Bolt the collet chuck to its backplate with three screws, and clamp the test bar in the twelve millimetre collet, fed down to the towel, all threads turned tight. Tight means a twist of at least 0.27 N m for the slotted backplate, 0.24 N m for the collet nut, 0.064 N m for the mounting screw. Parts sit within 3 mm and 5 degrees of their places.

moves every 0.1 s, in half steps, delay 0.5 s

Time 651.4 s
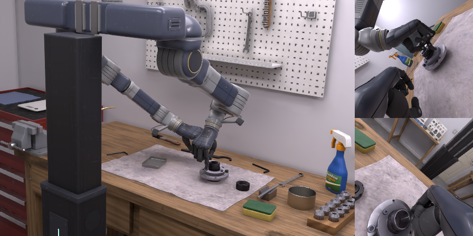C514 R534655660501600500440500420000t521543580i518544623m506543574r490540566l478539560e549583611 L531657699552586499433541562008t517469606i518436607m507456574r490460566l479461559e434576696

R502514488500618500500i499504502e462566379
R502516488498616501500i499505502e438566389
R500516489497616499500i499507502e414568405
R498518490497616499500i499508502
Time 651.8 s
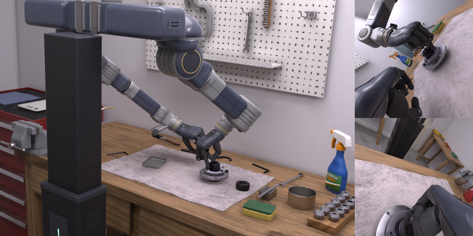C514 R535656660501600500402500479000t521543580i518544623m506543574r490540566l478539560e555590595 L531657699551586499433541562008t517469606i518436607m507456574r490460566l479461559e434576696

R497518493498610501500
R495516493498602501500i499508502
R496516495498592501500i499507502e348534503
R497514499498580501500e347516528
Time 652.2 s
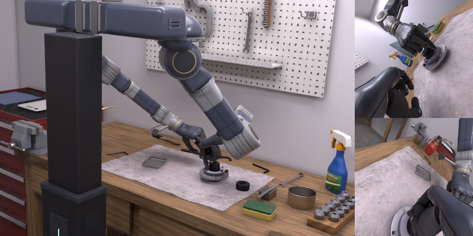C514 R535655659500600500422500563000t521544580i518545624m506543574r490540566l478539560e549604570 L531657699551586499433541562008t517469606i518436607m507456574r490460566l479461559e434575696

R497514499497572499500e370504536
R496516495496576500500i499509503e402494531
R495516493496588502500e399484543
R496516495498600501500i498509502e380468570
